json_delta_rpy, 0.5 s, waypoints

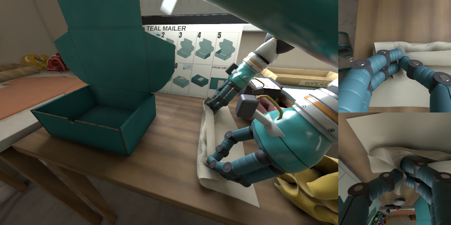R 562 -155 32, 14 51 -85, -96 28 1, 0, tips 0 4 142, 12 16 146, -12 17 145. L 324 -95 30, 15 52 -84, 96 -29 0, 0, tips 0 14 144, 12 3 145, -12 2 145. Base. Head 0 35. Camera 193 0 244, 82 0 -57, 0 -100 0

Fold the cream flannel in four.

{"right": {"position": {"x": -0.2, "y": -0.9, "z": -1.8}, "rotation": {"roll": -0.1, "pitch": 0.0, "yaw": -0.1}, "thumb": {"thumb_x": 0.0, "thumb_y": 12.9, "thumb_z": -8.6}, "index": {"index_x": 0.0, "index_y": -15.9, "index_z": -6.1}, "middle": {"middle_x": 0.0, "middle_y": -10.6, "middle_z": -3.7}}, "left": {"position": {"x": 0.0, "y": -1.0, "z": -1.0}, "thumb": {"thumb_x": 0.0, "thumb_y": -17.7, "thumb_z": -8.6}, "index": {"index_x": 0.0, "index_y": 12.5, "index_z": -6.9}, "middle": {"middle_x": 0.0, "middle_y": 11.8, "middle_z": -6.8}}, "head": {"pan": -0.1, "tilt": -0.1}}
